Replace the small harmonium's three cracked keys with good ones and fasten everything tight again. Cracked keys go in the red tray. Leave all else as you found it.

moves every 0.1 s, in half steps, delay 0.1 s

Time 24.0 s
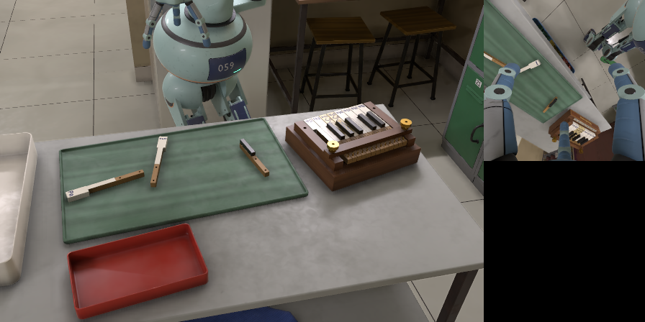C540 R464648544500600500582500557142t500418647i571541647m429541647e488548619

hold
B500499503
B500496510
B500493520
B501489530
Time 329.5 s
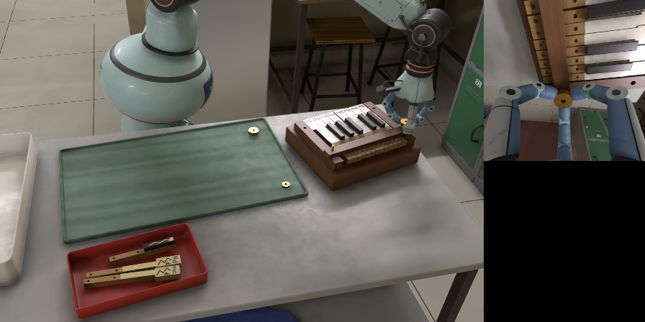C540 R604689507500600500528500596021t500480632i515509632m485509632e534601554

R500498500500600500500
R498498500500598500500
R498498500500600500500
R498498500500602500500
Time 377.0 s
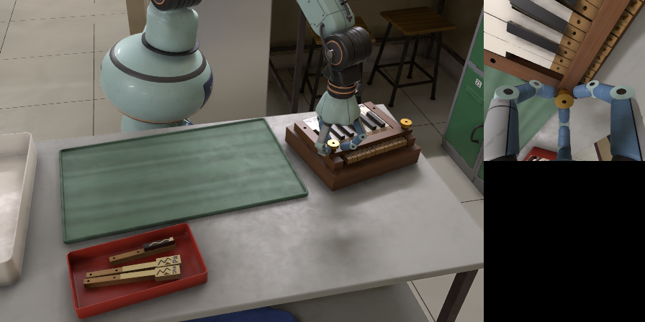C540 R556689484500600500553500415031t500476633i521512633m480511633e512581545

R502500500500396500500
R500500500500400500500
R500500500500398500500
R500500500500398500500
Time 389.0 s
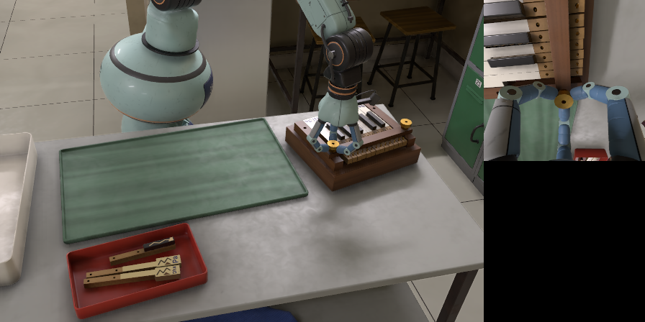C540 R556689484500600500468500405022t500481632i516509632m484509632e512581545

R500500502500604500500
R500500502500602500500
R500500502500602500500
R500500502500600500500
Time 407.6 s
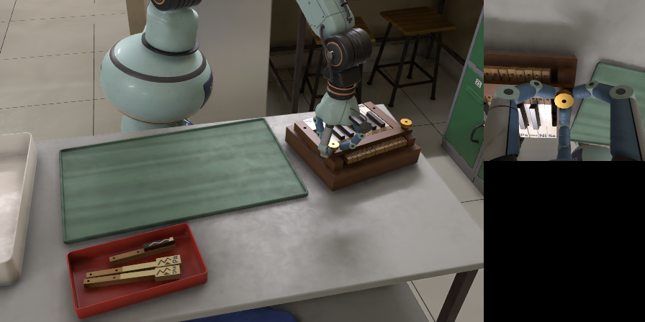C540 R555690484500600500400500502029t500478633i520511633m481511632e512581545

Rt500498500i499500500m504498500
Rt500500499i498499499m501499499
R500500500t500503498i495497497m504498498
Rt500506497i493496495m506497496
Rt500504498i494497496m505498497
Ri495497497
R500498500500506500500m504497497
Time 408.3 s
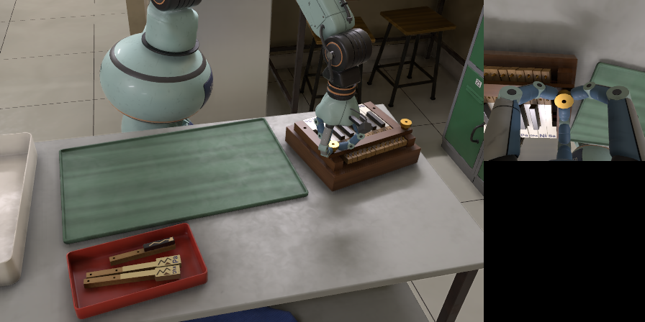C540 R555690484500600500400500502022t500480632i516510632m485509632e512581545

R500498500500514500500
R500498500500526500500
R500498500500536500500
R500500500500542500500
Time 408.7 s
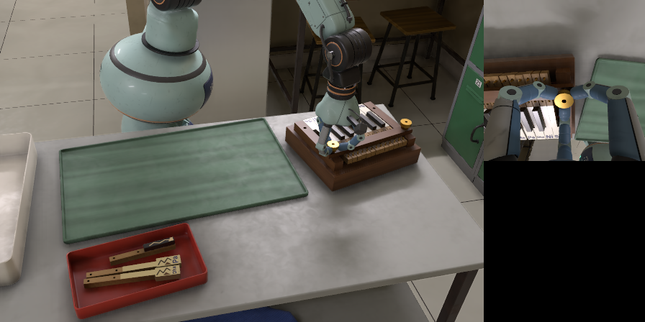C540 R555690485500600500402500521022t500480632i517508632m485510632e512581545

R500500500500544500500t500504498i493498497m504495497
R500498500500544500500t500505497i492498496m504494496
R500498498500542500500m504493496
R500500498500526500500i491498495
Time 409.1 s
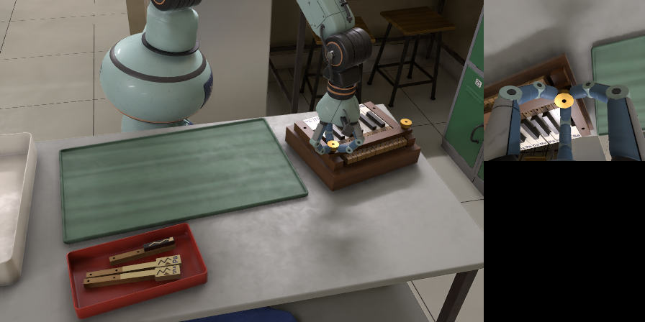C540 R556690485500600500412500548022t500480632i518507632m485510632e512581545

R498500500i491499495
hold
R500500500
hold
hold
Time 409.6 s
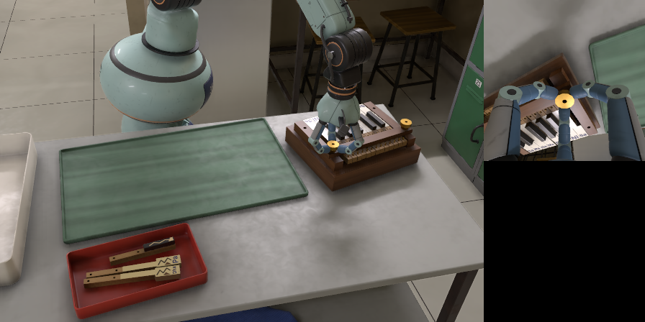C540 R556690485500600500416500554021t500481632i518507632m485509631e512581545

hold
Rt500504498i490500496
Rt500503499i494499497m503496498
Rt500501500i498500500m501499500
Rt500498500i501501500m499501500
Rt500496500i503502500m497502500
Rt500493500i505504499m494503499
Rt500494500i504505500m493504500
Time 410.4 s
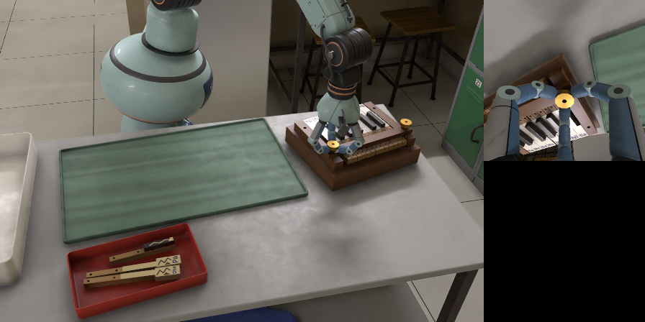C540 R556690485500600500416500554029t500476632i521509632m482511632e512581545

Rt500497500i502504500m495503501
hold
Rm499500501
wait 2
R500488500
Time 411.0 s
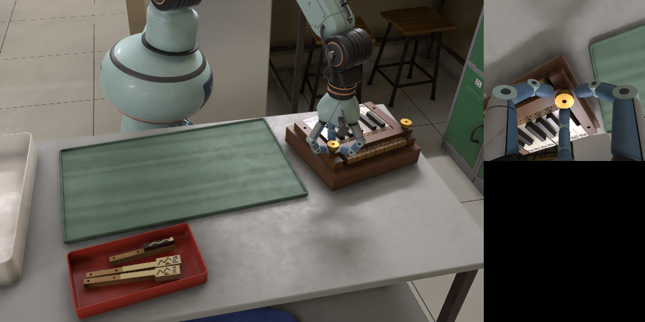C540 R556690485500600500416500554037t500473632i523513632m477513633e512581545

R500472500
R498458502
R493450507
R478444525
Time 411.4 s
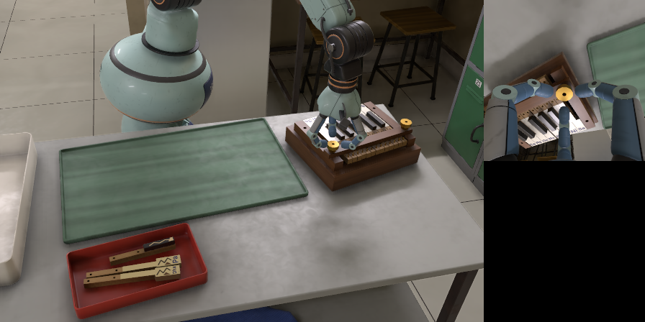C540 R555683485500600500416500554037t500473632i523513632m477513633e510577548

R461444547
R447448563
R438456570
R437460574
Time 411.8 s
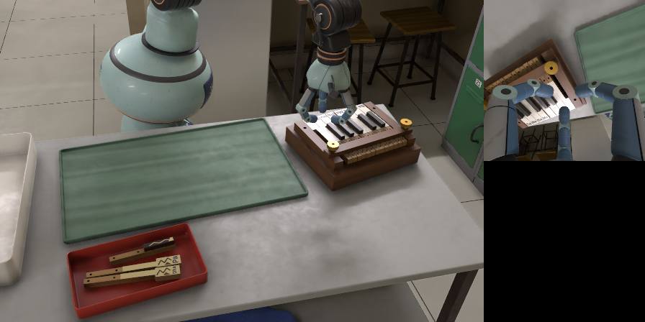C540 R546671496501600500416501554037t500473632i523513632m477513633e501563560

R439462574
R442464569
R449468560
R461476545
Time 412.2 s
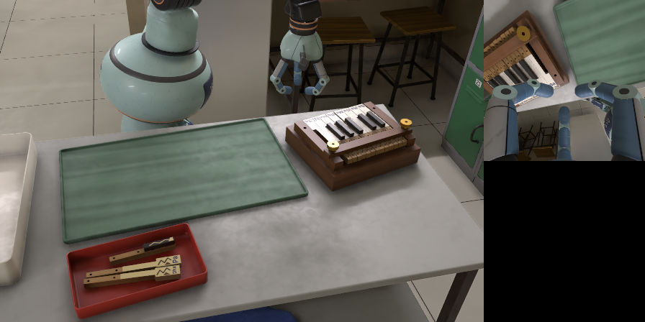C540 R535664509501600500416501554037t500473632i523513632m477513633e493554571

R471484532
R486492516
hold
hold
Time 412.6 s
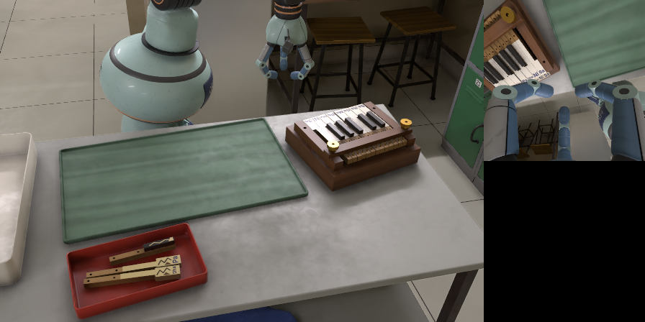C540 R528660517500600500416500554037t500473632i523513632m477513633e488550579

R500500500
hold
hold
hold
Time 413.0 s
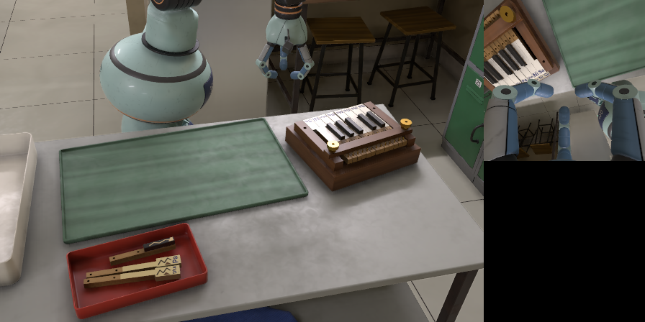C540 R528660517500600500416500554037t500473632i523513632m477513633e488550579

hold
hold
hold
hold
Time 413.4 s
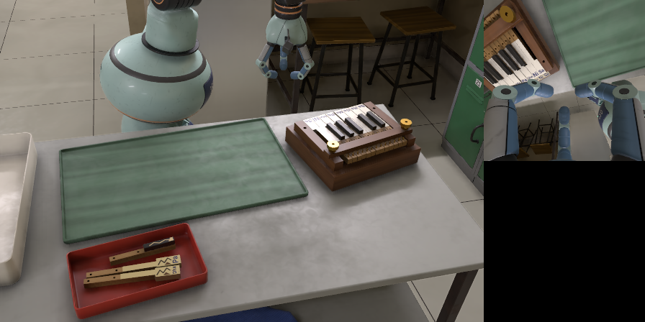C540 R528660517500600500416500554037t500473632i523513632m477513633e488550579

hold
hold
hold
hold
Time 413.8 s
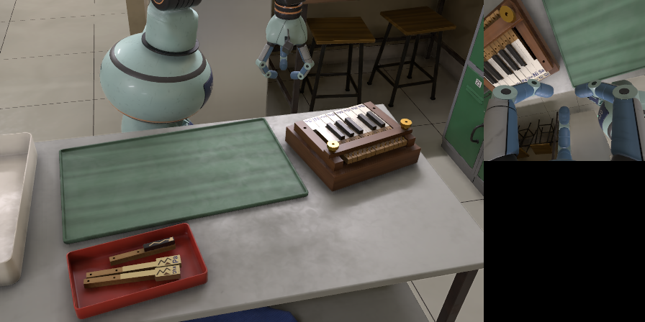C540 R528660517500600500416500554037t500473632i523513632m477513633e488550579

done
